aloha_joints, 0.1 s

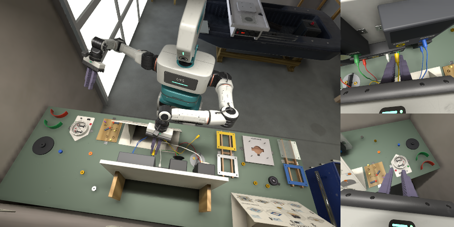R joints 113 118 -73 129 -91 90 26, 326 -525 306, 62 -16 -77, -28 -96 -3, 25. L joints 103 12 -92 89 -102 82 84, 552 -16 221, 44 -6 -89, 8 -99 11, 13. Torso joints 404. Base. Camera 837 113 1112, -52 -11 -85, -30 95 6
[1.804, 0.214, -1.597, 1.548, -1.777, 1.430, 1.468, 0.10, 1.976, 2.064, -1.270, 2.246, -1.593, 1.564, 0.446, 0.20, 0.404, 0.000, 0.000, 0.000]

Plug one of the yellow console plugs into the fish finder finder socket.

[1.757, 0.142, -1.596, 1.414, -1.757, 1.413, 1.485, 0.00, 1.977, 2.065, -1.269, 2.247, -1.591, 1.565, 0.445, 0.20, 0.404, 0.000, 0.000, 0.000]
